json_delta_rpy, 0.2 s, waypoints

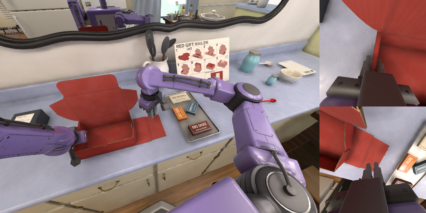R 480 -157 108, 6 -3 -100, 45 -89 5, 10. L 545 181 29, 56 1 -83, -13 -99 -9, 16. Base. Camera 121 -34 555, 63 -29 -72, -42 -91 0

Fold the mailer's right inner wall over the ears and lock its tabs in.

{"right": {"position": {"x": -7.5, "y": -40.5, "z": -20.0}, "rotation": {"roll": 2.0, "pitch": 2.4, "yaw": -21.0}, "grip": 0.00}, "left": {"position": {"x": 3.2, "y": 0.4, "z": -4.1}, "rotation": {"roll": 2.5, "pitch": -1.5, "yaw": 0.2}, "grip": 0.00}}
